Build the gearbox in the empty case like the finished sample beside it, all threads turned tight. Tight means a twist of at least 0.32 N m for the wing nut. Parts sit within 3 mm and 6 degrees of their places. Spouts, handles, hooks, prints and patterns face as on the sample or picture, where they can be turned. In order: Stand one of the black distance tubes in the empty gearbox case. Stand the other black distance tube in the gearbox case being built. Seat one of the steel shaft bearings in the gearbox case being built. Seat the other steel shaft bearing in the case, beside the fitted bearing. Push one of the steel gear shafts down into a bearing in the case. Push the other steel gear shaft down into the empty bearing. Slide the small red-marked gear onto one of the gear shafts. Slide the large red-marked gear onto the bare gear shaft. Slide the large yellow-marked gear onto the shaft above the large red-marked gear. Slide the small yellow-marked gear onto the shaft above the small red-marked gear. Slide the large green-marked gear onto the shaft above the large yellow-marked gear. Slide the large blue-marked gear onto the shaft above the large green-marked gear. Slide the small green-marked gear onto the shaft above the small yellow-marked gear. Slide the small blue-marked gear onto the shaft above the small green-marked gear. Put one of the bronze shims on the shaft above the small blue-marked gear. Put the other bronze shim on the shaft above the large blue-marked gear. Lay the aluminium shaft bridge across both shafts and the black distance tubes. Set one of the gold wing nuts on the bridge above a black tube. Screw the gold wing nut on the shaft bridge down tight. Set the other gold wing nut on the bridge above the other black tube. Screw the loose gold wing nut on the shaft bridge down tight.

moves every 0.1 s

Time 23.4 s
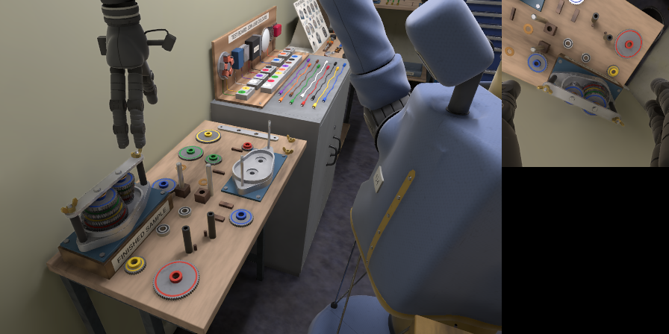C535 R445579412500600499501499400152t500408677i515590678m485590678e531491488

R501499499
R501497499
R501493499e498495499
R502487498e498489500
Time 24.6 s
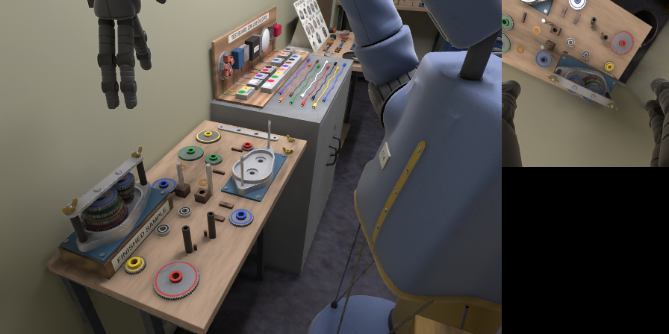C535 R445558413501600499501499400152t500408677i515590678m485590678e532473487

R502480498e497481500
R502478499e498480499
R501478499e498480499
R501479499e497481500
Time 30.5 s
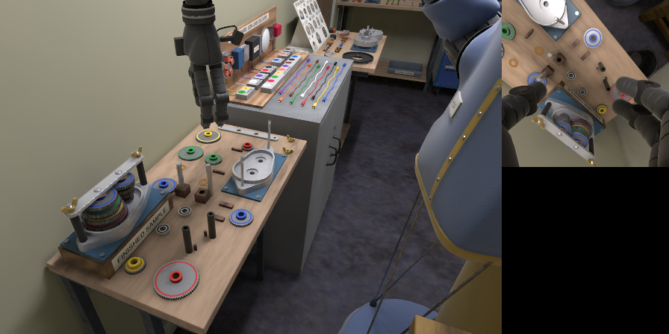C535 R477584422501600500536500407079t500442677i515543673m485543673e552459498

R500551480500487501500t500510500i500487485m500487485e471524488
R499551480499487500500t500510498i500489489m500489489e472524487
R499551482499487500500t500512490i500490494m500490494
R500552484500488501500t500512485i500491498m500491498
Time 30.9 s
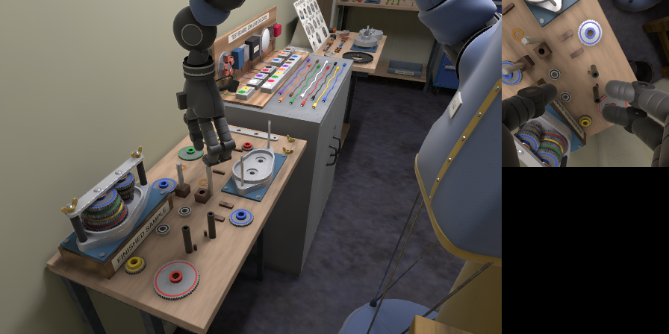C535 R476607414501600500554500416049t500457670i515529660m485529660e541469491

R500552485500489501500t500512485i500495500m500495500e473527486
R500552485500490501500t500510491i500496500m500496500e474528485
R500550487499492501500t500508496e475529486
R501545491499494501500t500506499
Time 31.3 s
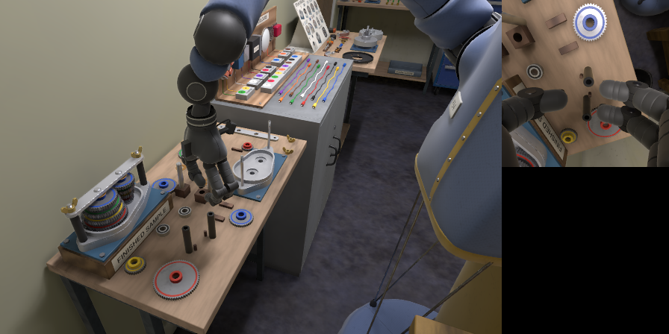C535 R475629409500600500564500424032t500470658i515524660m485524660e530480484

R501536494500496501500t500505500
R501525497t500504500
R501514498t500505499i500498499m500498499
R501505499t500502500i500500501m500500501
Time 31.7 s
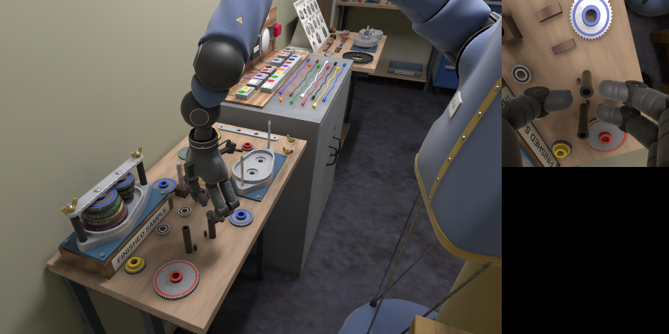C535 R475639408500600501566501425025t500476658i515523660m485523660e525487482

R501501499t500502499i500498499m500498499
Rt500499501i500501500m500501500
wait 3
R501498498
R502497498
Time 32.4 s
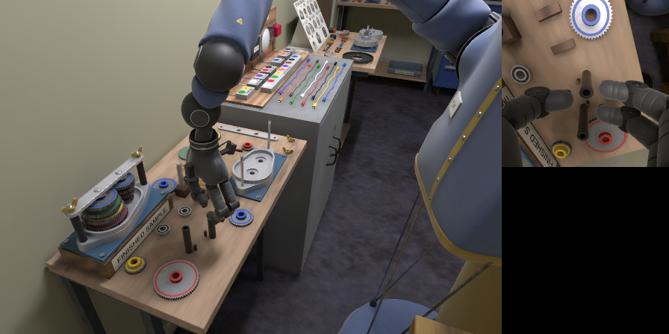C535 R475639408500600500566501425026t500475659i515524660m485524660e524488482

hold
hold
hold
R500502499500499500500
R499505500
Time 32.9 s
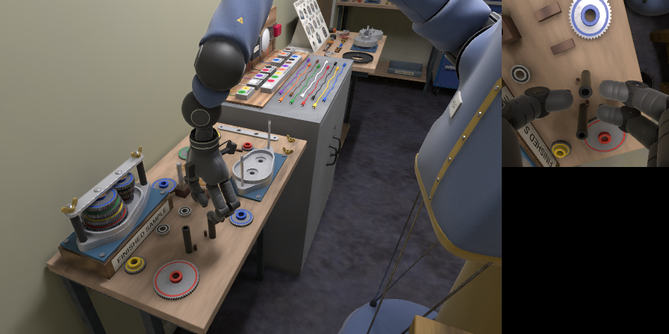C535 R475639407500600500567501426026t500475659i515524660m485524660e524488482

R499511500e495508499
R500515499499500500500e493512498
R501517498e492514498
R501516499500500500500e491514499
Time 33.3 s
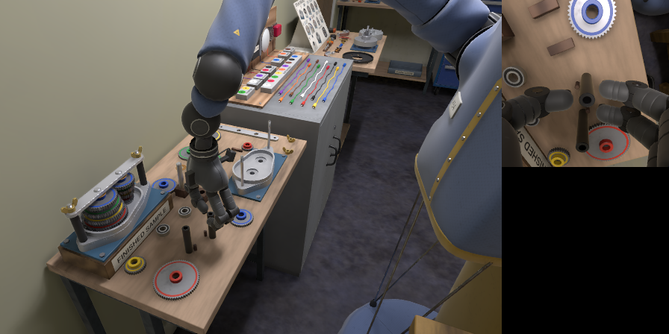C535 R475646408500600500567500426026t500475659i515524660m485524660e522491481

R501512499e491515502
R501507499t500504500i500496500m500496500e492514505
R501504500t500505500e495511504
R501502499t500505500i500496500m500496500
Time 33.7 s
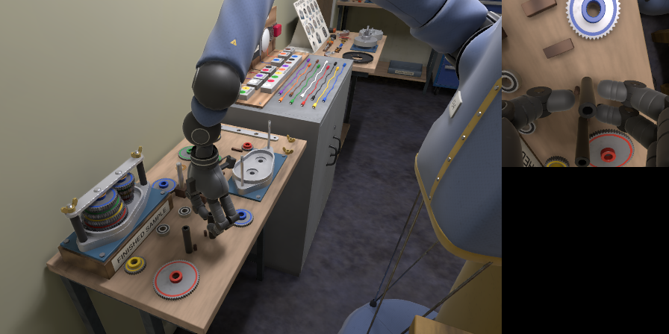C535 R475650408500600500567500426020t500478659i515521660m485521660e520496483

Rt500503500i500496500m500496500
Rt500503500i500496500m500496500
Rt500503500i500496500m500496500
Rt500503500i500496501m500496501
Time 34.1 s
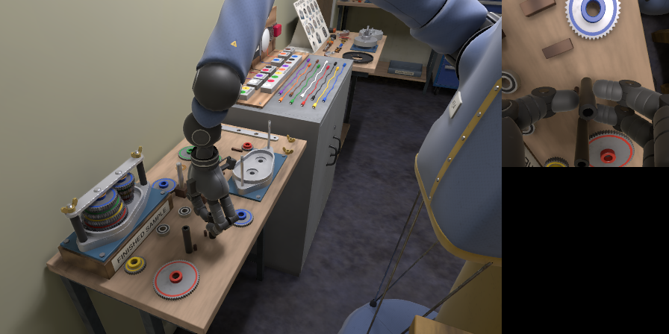C535 R475650408500600500567500426012t500482659i515516660m485516660e519496483

Rt500504500i500496501m500496501
Rt500504500i500495500m500495500
Rt500499500i500499500m500499500
Rt500501498i500499498m500498498
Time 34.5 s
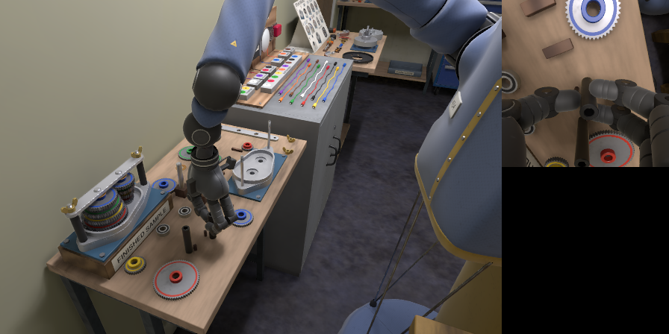C535 R475650408500600500567500426007t500484660i515513661m485513661e519496483

Rt500502497i500498498
R501496499t500503498
R501492499t500503499m500498499
R501487499
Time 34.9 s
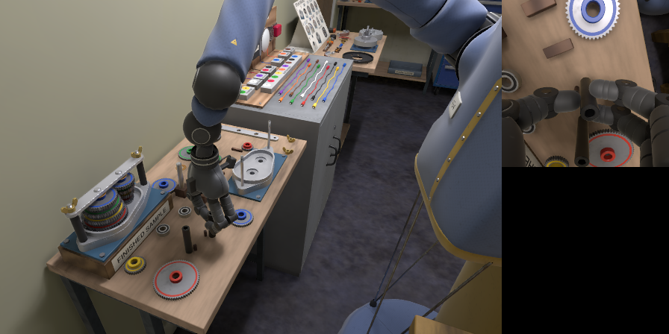C535 R475649408500600500567500426007t500484658i515513660m485513660e520496483

R501481499
R501471501
R502464505e514479507
R507461514e518474514
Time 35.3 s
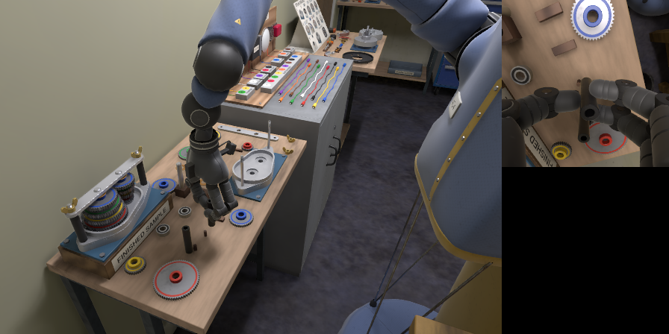C535 R475638409500600500567500426007t500484658i515513660m485513660e524489486

R511460523e522473524
R514462533e524476533
R517468539500500499500e525479537
R519472542e526481539
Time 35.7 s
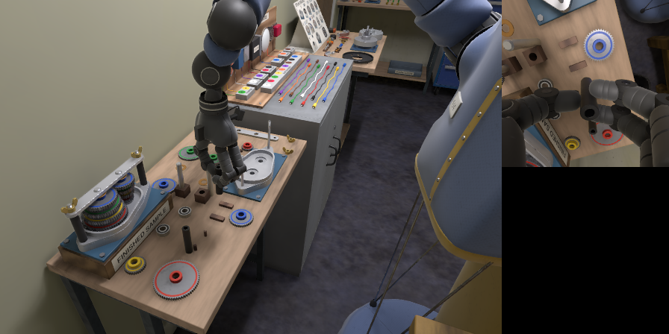C535 R481623422499600499567500426007t500484658i515513660m485513660e535477499

R520476543e527483539
R520479544e527488541
R520481545e523501551
R521483546e524505553
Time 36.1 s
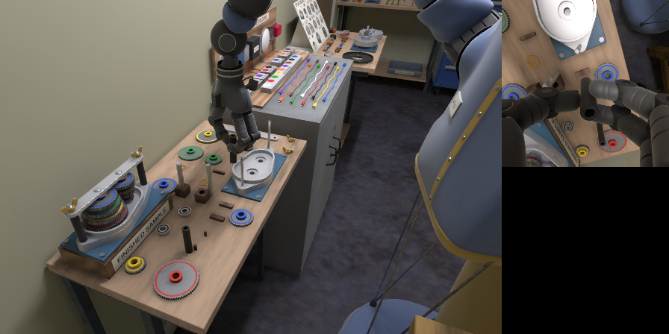C535 R490614441500600499567499426007t500484658i515513660m485513660e547472519

R521485547500500499500e528500546
R521486547e532496540
R521488546e533497538
R521490547e534499537
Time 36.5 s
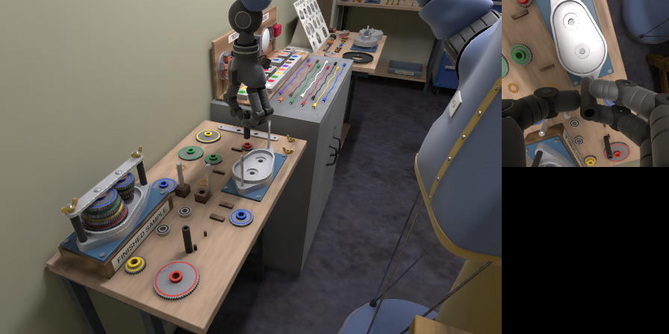C535 R499609462500600498567499426006t500484658i515513660m485513660e562471538

R521491548e535501537
R522494549e535503536
R521497549500501499500e534506535
R521502547e532509534
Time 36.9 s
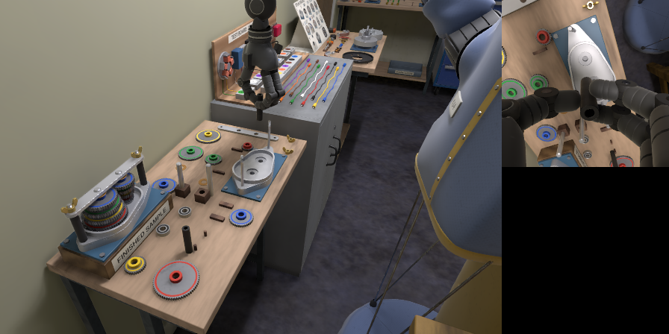C535 R507607480500600498567498426006t500484658i515513660m485513660e578472554

R520506543501500499500e528514532
R516513533e516527534
R510517523e504537535
R505516512e496533526
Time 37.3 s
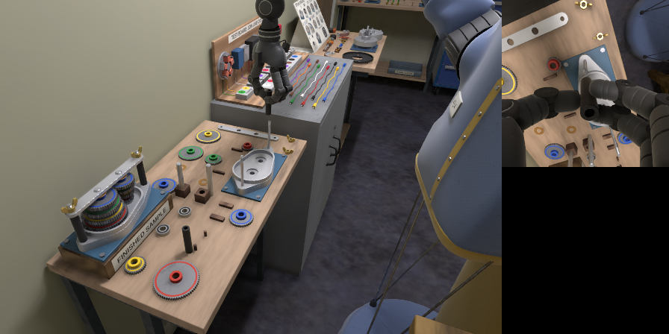C535 R514612498501600497567497426006t500484658i515513660m485513660e586482569

R502511503e494522514
R501505498
hold
hold
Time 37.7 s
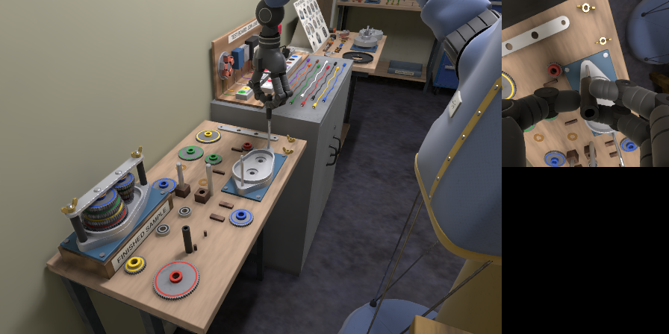C535 R514616499501600498567498426006t500484658i515513660m485513660e584487572

hold
R502500498499500500500e501509508
R503502496498500500500e501516512
R503505497e498518511
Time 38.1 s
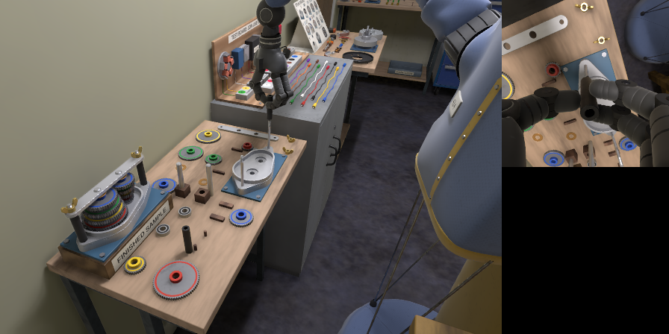C535 R515616499501600497567497426006t500484658i515513660m485513660e585490574

R502507498e496518509
R500507498e495517508
R501506498e496517508
R501502499
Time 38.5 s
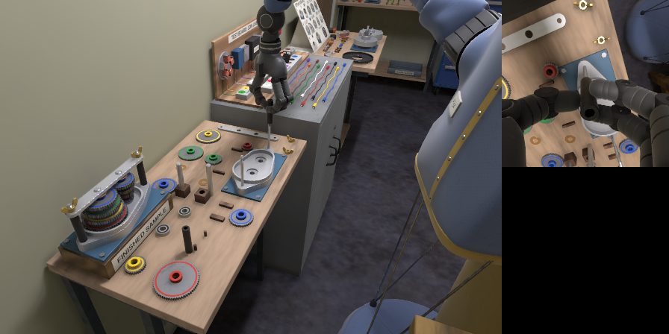C535 R515619499501600496567496426006t500484658i515513660m485513660e582496577

R501500499
hold
hold
R500503499
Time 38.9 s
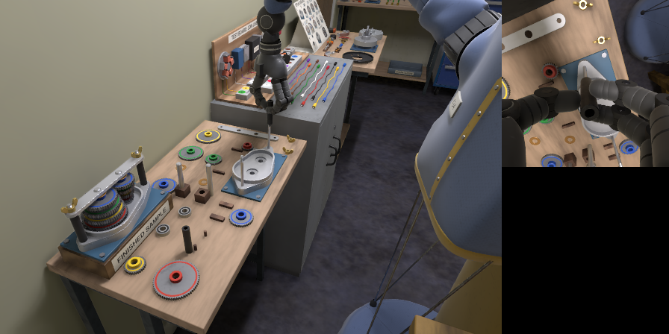C535 R515620499501600496567496426006t500484658i515513660m485513660e582497577

R500508499
R501517499e493517506
R501524499e489531511
R501531499
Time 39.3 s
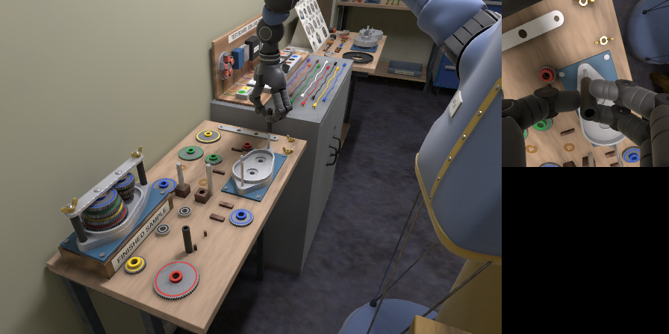C535 R515629499501600496567496426006t500484658i515513660m485513660e579504579

R501533499
R501529498
R501523498
R501517499
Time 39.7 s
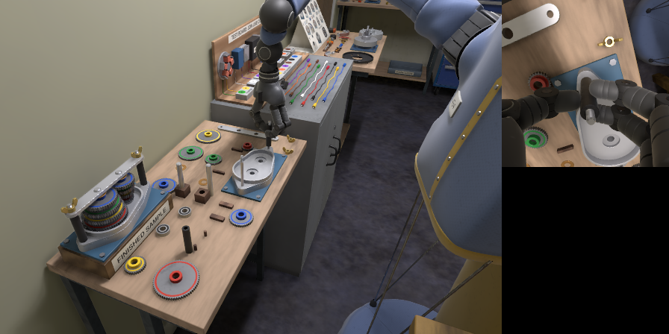C535 R515641499502600496567496426006t500484658i515513660m485513660e574512580

R501511499t500502499
R501503499t500501500i500499500m500499500
R501497499t500499500i500501500m500501500
Rt500498500i500502500m500502500
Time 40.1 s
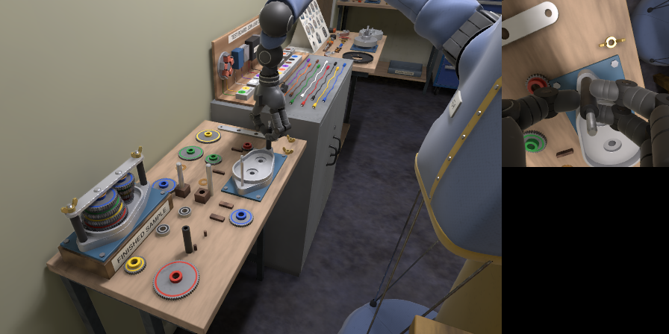C535 R515643499501600496567496426008t500483659i515514660m485514660e573514581

Rt500496500i500504500m500504500
Rt500495500i500505500m500505500
Rt500493500i500508500m500508500
hold
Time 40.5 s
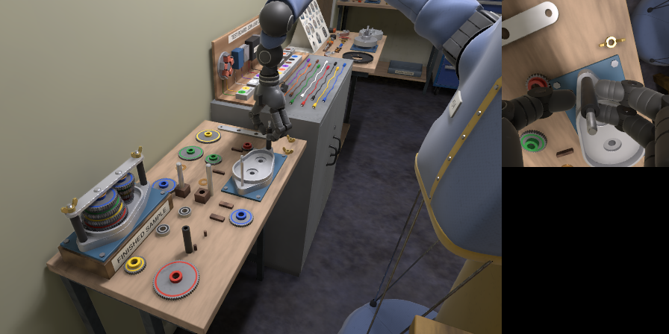C535 R515643499501600496567496426021t500477659i515521660m485521660e573514581

hold
hold
R501494499
R501487499e506493500
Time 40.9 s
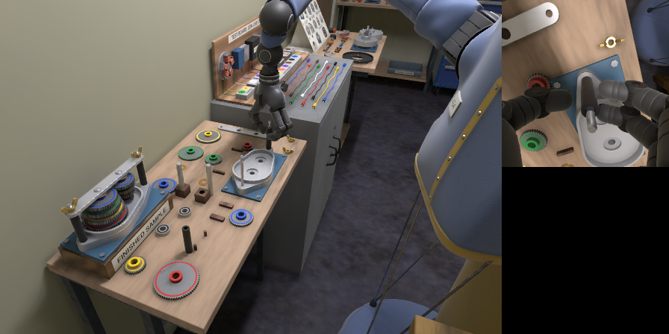C535 R515641499501600496567496426026t500475659i515523660m485523660e573514581

R501476498e509487500
R501467498e512485500
R501464498e513485501
R500467498e511486499
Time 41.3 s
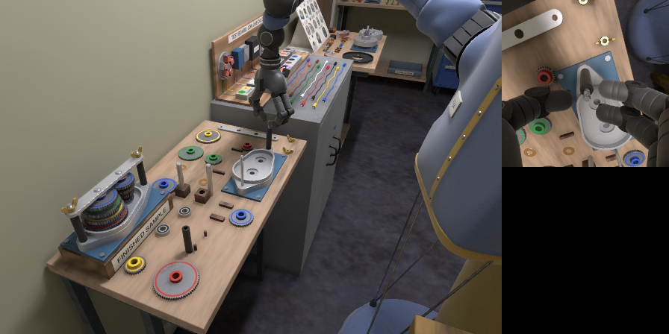C535 R515630499501600496567497426026t500475659i515523660m485523660e578507580

R496473492
R492480482
R486487469
R480491459e467489472
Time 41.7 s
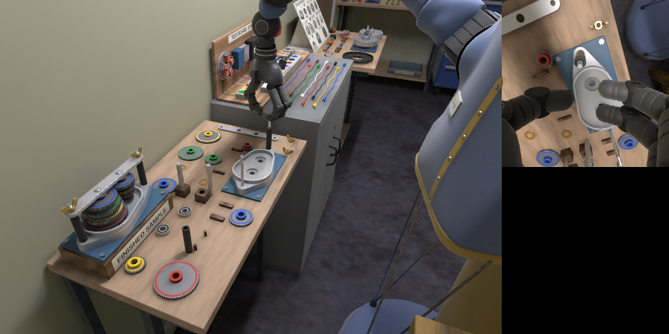C535 R510621490501600496567497426026t500475659i515523660m485523660e574501575

R477495453e462489466
R476496450
R476499450501500501500
R476501451e461498461
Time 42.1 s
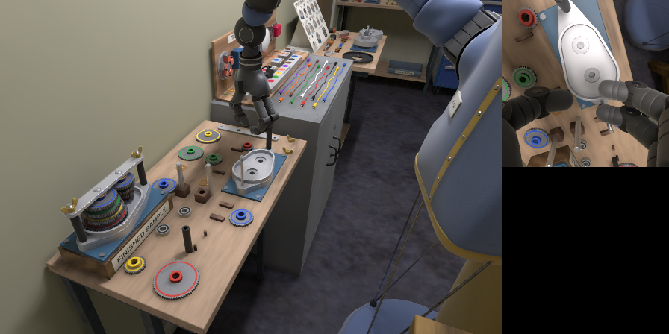C535 R500620469501600498567498426026t500475659i515523660m485523660e556497558

R476502450e464499460
R476502450e466502461
R476503451e467504460
R476504451500501501500e468505458
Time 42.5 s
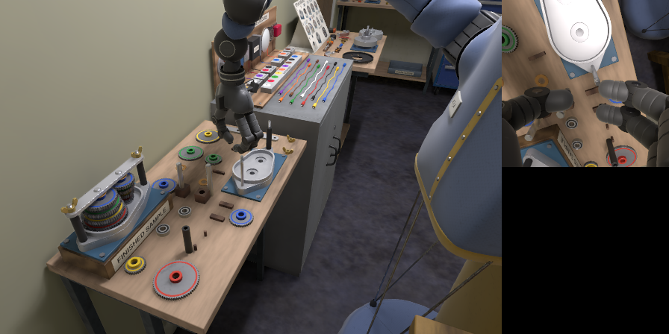C535 R489622449501600498567498426026t500475659i515523660m485523660e541496539

R476506450e469508457
R476507450500500501500e471509457
R477508451e472510455
R477509451e474511455
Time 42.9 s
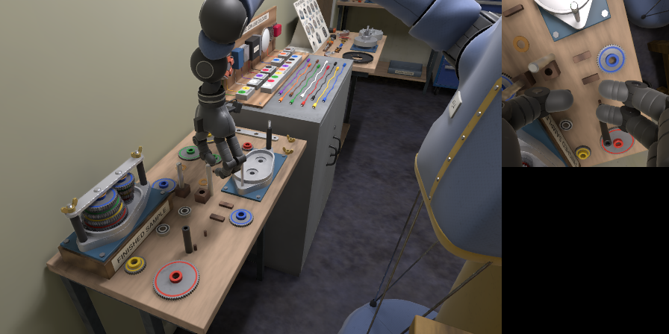C535 R478626428501600499566498425026t500475659i515523660m485523660e528499519

R476509451500500502500
R477511451
R477513452
R478515454500500501500e481517451
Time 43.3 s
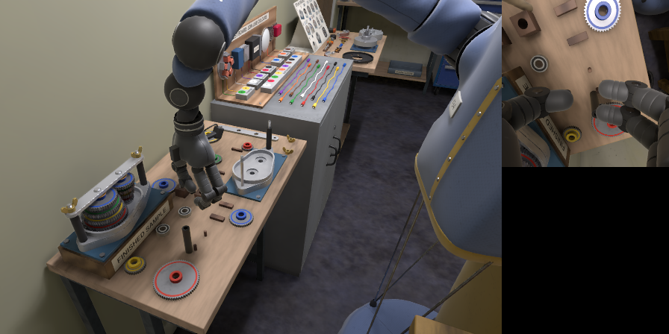C535 R467631407501600499566499425026t500475659i515523660m485523660e518505498

R481516462
R486516470
R492514482500500501500
R497510492
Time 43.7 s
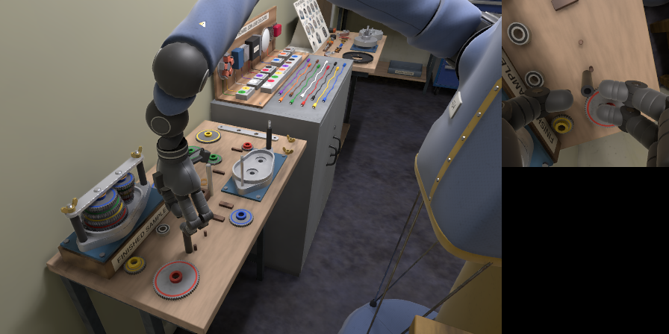C535 R462638396501600500566500425026t500475659i515523660m485523660e513510484

R500505497
hold
R501499500
hold
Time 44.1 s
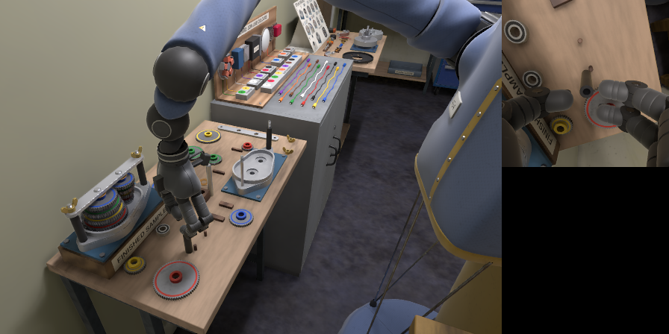C535 R462639396500600500566500425026t500475659i515523660m485523660e512511483

hold
hold
R500502499
R500505499500499501500
R501511499
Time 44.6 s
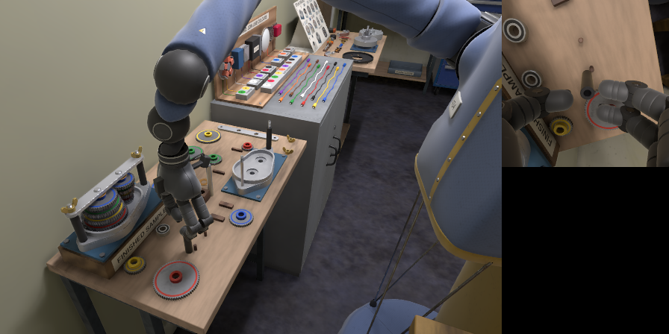C535 R461641396499600500567500426026t500475659i515523660m485523660e512512484

R501515499
R501517499
R501516499e496510495
R501512499e497507495
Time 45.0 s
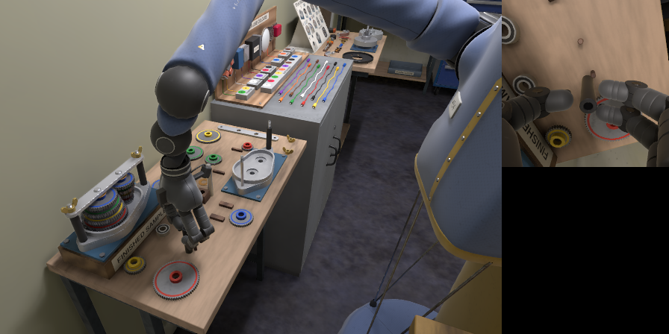C535 R461648396500600500567500426026t500475659i515523660m485523660e511516483

R501507499t500506500i500496500m500496500e497507497
R501504499t500507500i500495500m500495500
R501502499i500495500m500495500
Rt500503500i500495500m500495500
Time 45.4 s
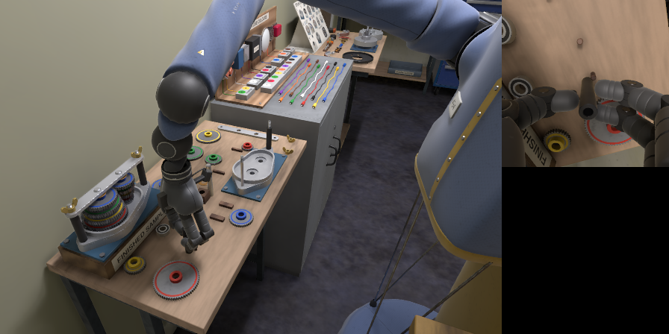C535 R461650396499600500567500426014t500482659i515518660m485518660e510518483

R501500499t500502500i500495500m500495500
Rt500502500i500495500m500495500
Rt500503500i500495500m500495500
Rt500499500i500495500m500495500
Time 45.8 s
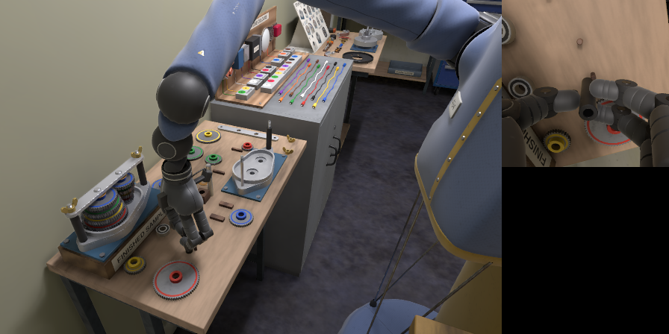C535 R462650396499600500567500426007t500483659i515513660m485513661e510518483

Rt500500499i500500499m500499499
Rt500502498i500499498m500499498
Rt500504498
R501498499i500498499m500498499
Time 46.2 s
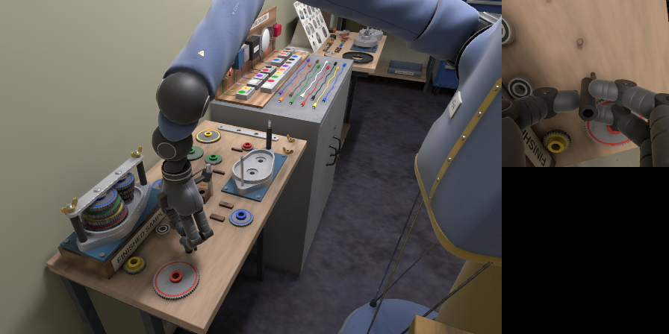C535 R461650396499600500567500426007t500483658i515513659m485513660e510518483

R501495499
R501492499
R501486499
R501480500
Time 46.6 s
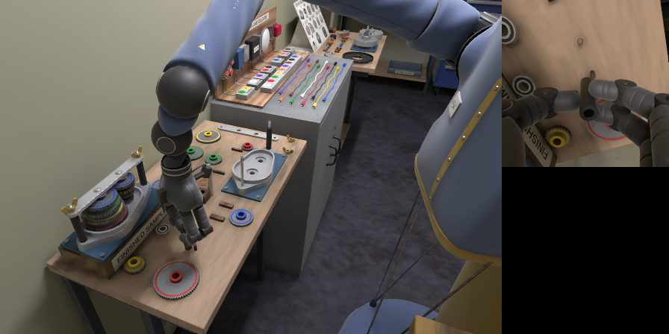C535 R462646396499600500567500426007t500484658i515513660m485513660e511516483

R503473504
R507470510
R514468520
R520467530e516476531
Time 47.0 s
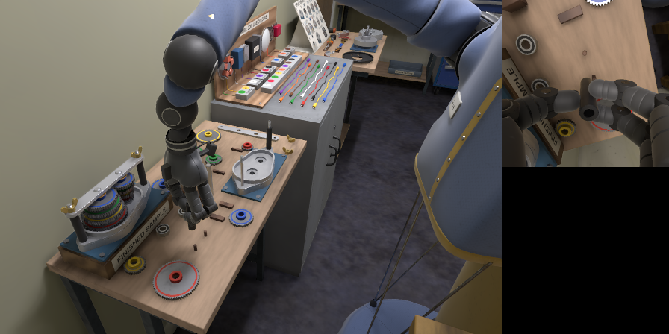C535 R466634403499600500567500426007t500484658i515513660m485513660e514509490

R524468537e519475537
R526471540e520479541
R527474541e521483542
R527476541e523484542
